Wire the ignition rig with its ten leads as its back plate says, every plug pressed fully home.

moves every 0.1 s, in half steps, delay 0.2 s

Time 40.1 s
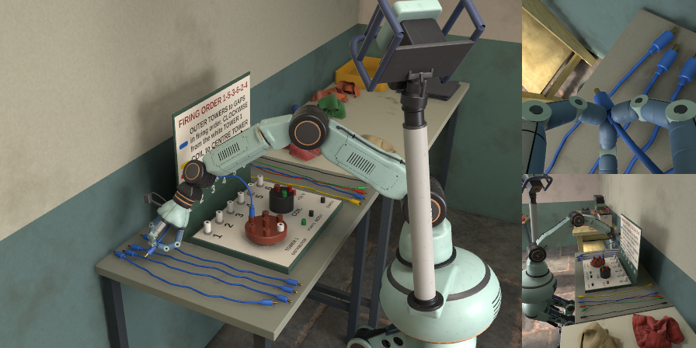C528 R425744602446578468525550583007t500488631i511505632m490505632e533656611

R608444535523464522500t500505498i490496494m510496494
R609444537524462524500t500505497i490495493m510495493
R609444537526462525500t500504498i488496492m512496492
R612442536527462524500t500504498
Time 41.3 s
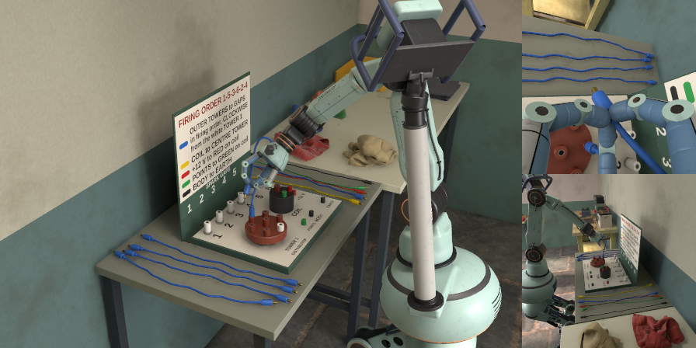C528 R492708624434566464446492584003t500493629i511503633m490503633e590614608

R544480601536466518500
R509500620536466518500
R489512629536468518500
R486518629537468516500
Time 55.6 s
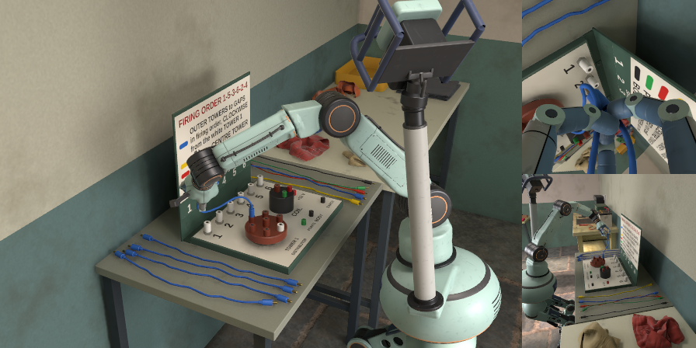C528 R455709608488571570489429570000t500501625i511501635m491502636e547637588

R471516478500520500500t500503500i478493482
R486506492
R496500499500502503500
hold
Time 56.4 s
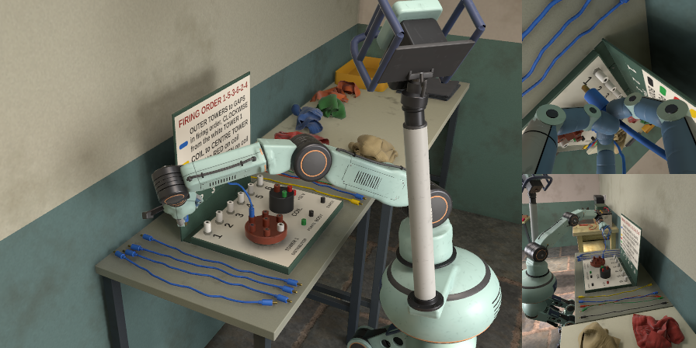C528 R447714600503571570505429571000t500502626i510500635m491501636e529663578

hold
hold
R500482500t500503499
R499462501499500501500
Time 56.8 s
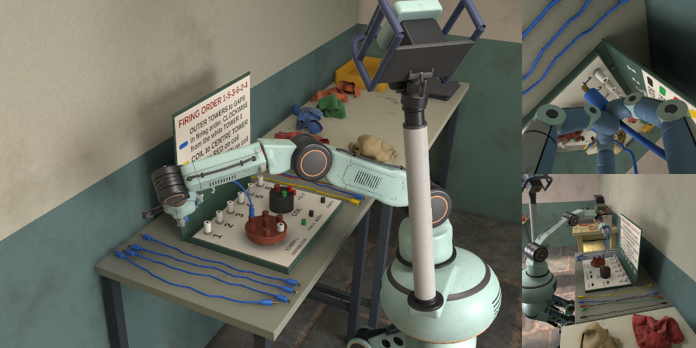C528 R447714600503571570504429571000t500502626i510500635m491501636e529663578

R494442500492504509500
R487430499482506519500
R477430498471510530500
R472446495464516537500
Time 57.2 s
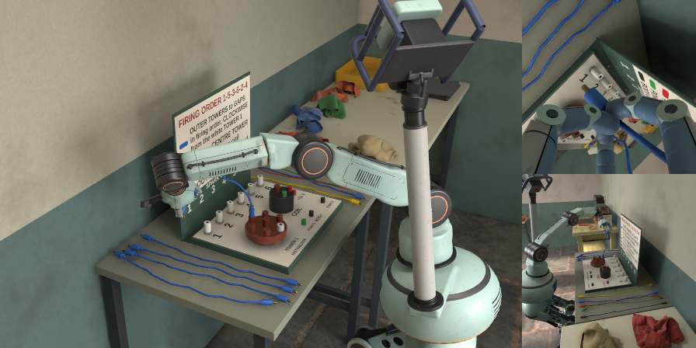C528 R447707600501573569507431572000t500502626i510500635m491501636e530661579

R462480491458520540500
R459518488455522537500
R460544495454524533500
R462560499451526530500
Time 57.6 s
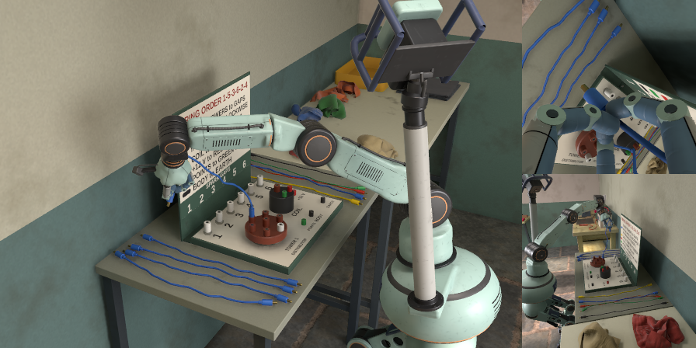C528 R439697598485588546533460586000t500502626i510500635m491501636e533655584

R463568503452528526500
R463572506451532522500
R462578508449534515500
R463582509451536508500
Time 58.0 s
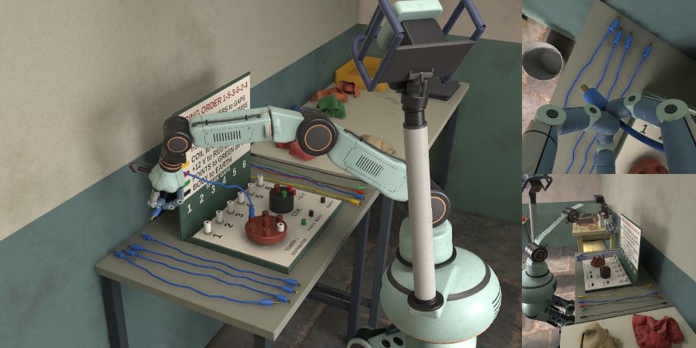C528 R431710597473594519555500583000t500502626i510500635m491501636e534651592

R466588509452538501500
R468594510455538495500
R472602515467528493500
R478610514479518493500
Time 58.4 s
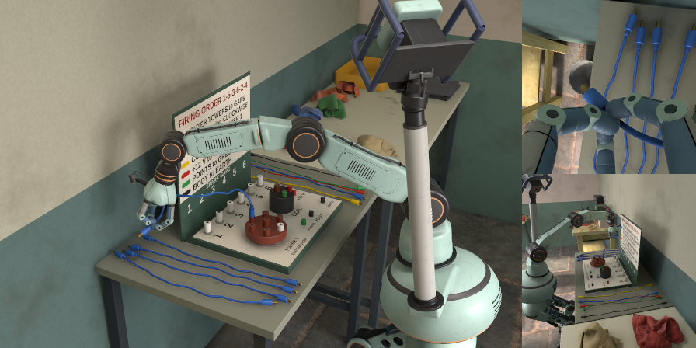C528 R423728598470595493575528560000t500502626i510500635m491501636e529660600

R486602512m523492480
R490588507497502500500
R496564504
R500544503
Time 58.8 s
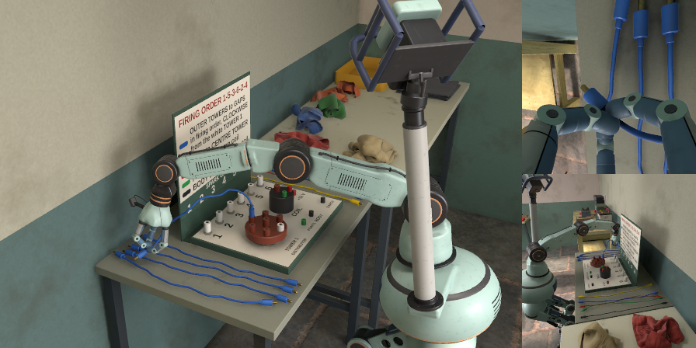C528 R419750600473595483582532547000t500502626i510500635m491501636e522678604

R501526501
hold
hold
hold
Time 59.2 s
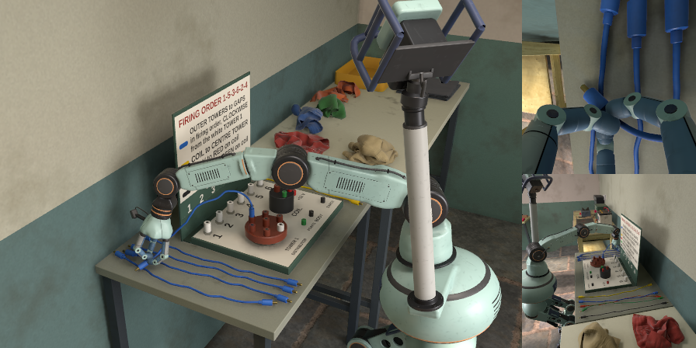C528 R418758600472595483582532547000t500502626i510500635m491501636e521683604

Rt500503500
hold
Rt500502500m522491481
Rt500496502i485495487m515495486
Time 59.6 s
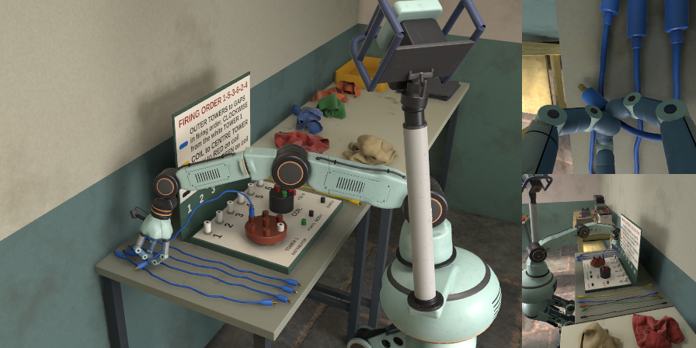C528 R418758600472595483582532547000t500503625i510500635m491500636e521682604

Rt500485506i498503494m502502493
Rt500478508i506510497m492509497
Rt500477508i508513499m490511499
Rt500484506i506509500m493508500
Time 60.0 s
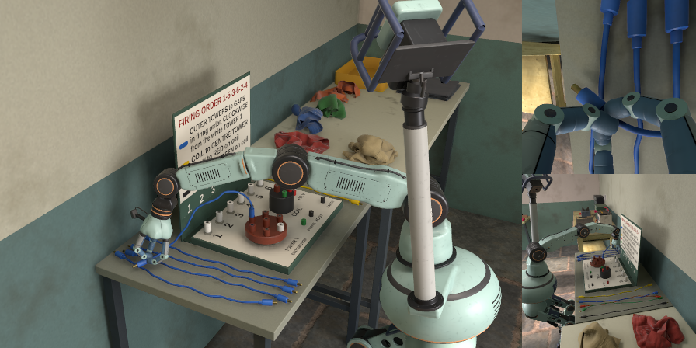C528 R418758600472595483582532547000t500499625i511499633m489498633e521682604

Rt500495501i504504501m497505501
hold
hold
hold
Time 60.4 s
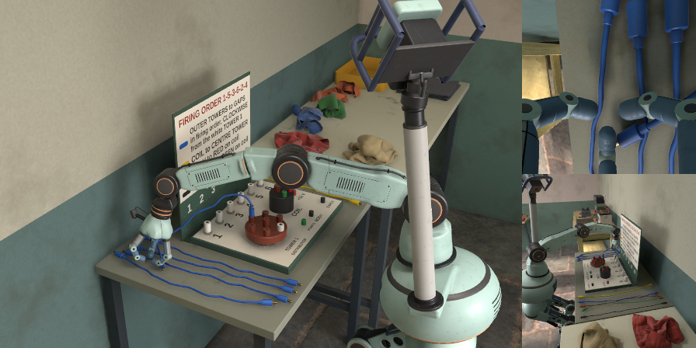C528 R418758600472595483582532547024t500479633i517510632m482508632e521682604

hold
R507498498500506494500t500495500i505503500m495503500
R517494497500512489500
R525496497500516483500
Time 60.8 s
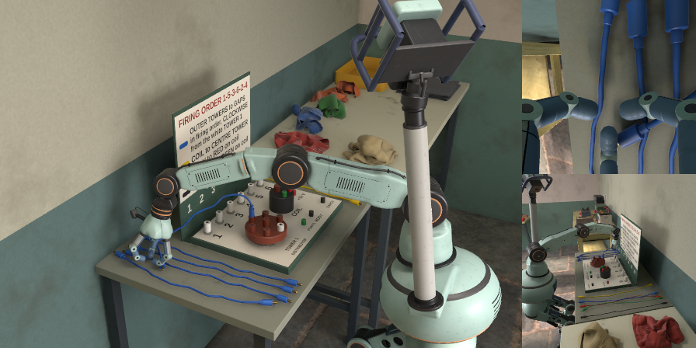C528 R419758600473595483583532546025t500480633i518510633m483510633e521682604

R532498495500520480500t500498500
R537502497500522477500
R535500495500520477500
R528500497500516483500
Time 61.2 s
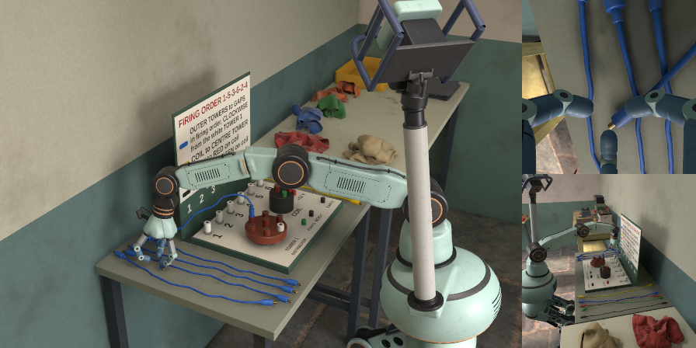C528 R425757600483598486591521535035t500475633i522513633m478513633e521682603

R521500498500512486500
R513498498500506492500
R504500499500502497500
hold
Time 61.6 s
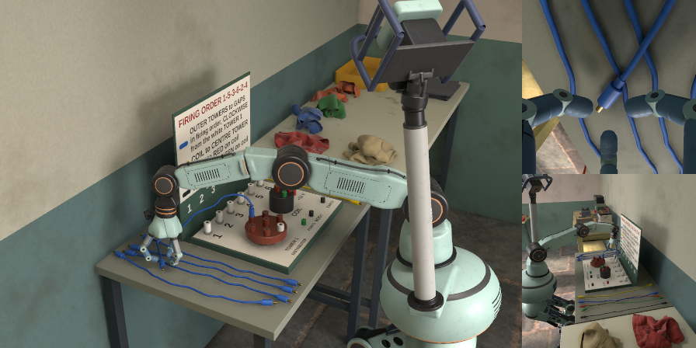C528 R431757599493599487597510524036t500474633i522513633m478513633e521682603

hold
R496508513493500499500
R492516526486502497500
R493526524489502497500
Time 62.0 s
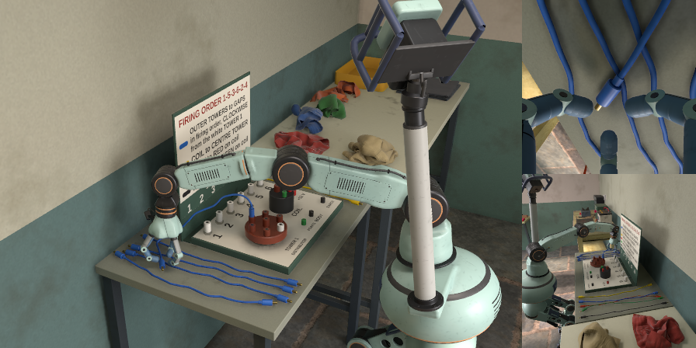C528 R431757599493599487597510524036t500474633i522513633m478513633e521682602

R497528511494500497500
R499518501
hold
hold
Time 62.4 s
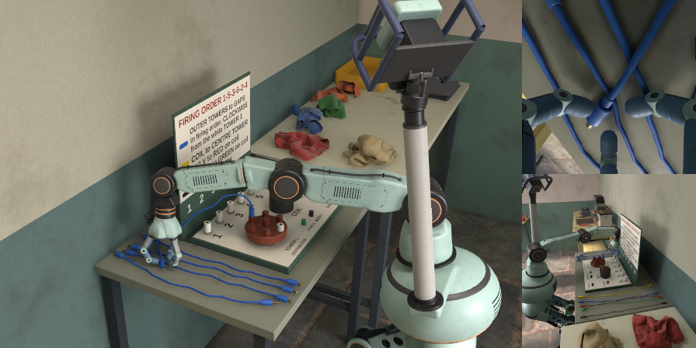C528 R430762603495598480597509522036t500474633i522513632m478513633e519694606

hold
Rt500506500i497497501m505498500
hold
R500504500i496497500m505497500
Rt500503500i496497500m504497500
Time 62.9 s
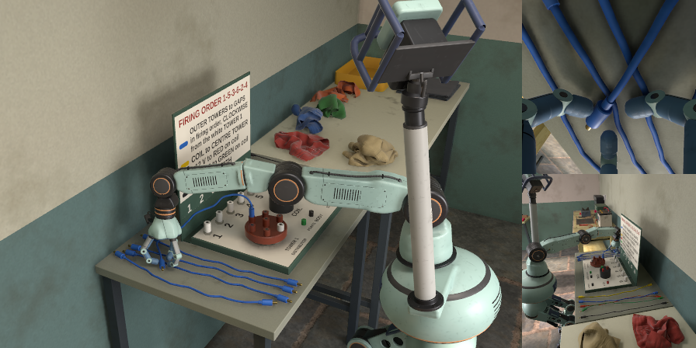C528 R430762603495598480597509522035t500474633i522513632m478513633e519696606

Rt500499500i496497500m504497500
Rt500497500i496497500m505497500
Ri496497500m500500499
Ri496498500
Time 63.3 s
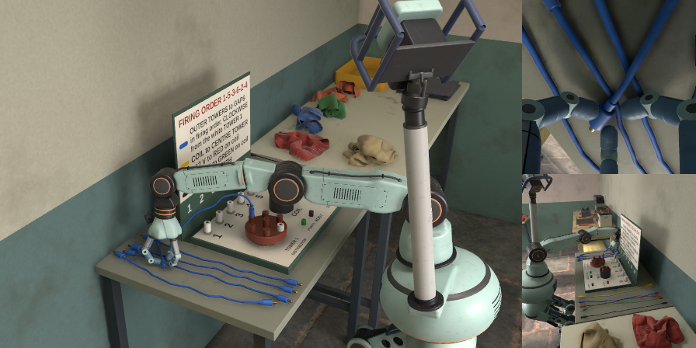C528 R430762603495598480597509522024t500480633i518511633m483510633e519696606

Ri496498500m498501500
Ri496498500
Ri496498500
Ri496498500
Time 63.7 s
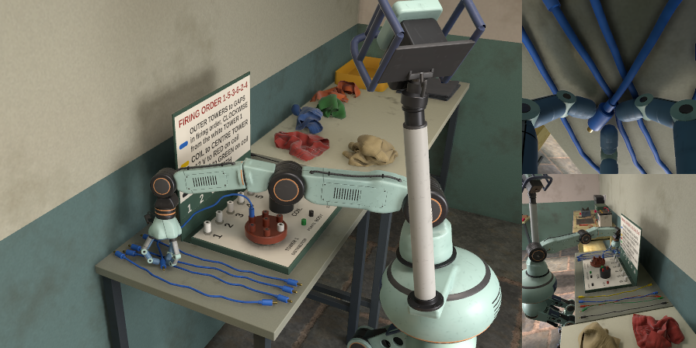C528 R430762603495598480597509522022t500477633i514508633m484509632e519696606

Ri496498500
Ri496498500
Ri496498500
Rt500503500i498499499m502499499
